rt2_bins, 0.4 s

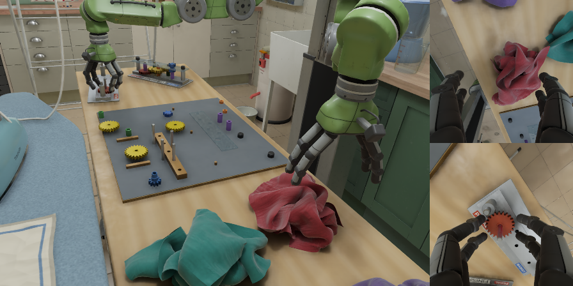R 680 -271 41, 0 0 -100, 78 -63 0, 53, tips 19 -35 147, 18 35 146, -18 35 146, -18 -35 147. L 377 536 122, 0 0 -100, 95 -32 0, 126, tips 18 74 147, 18 -74 147, -18 -74 147, -18 74 147. Base. Camera 787 893 454, -37 -79 -49, -91 40 4

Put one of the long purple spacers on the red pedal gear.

0 127 129 157 128 128 128 173 128 134 128 128 121 128 128 121 128 128 134 128 128 128 128 128 128 128 0 128 128 128 128 128 128 128 128 128 128 128 128 128 128 128
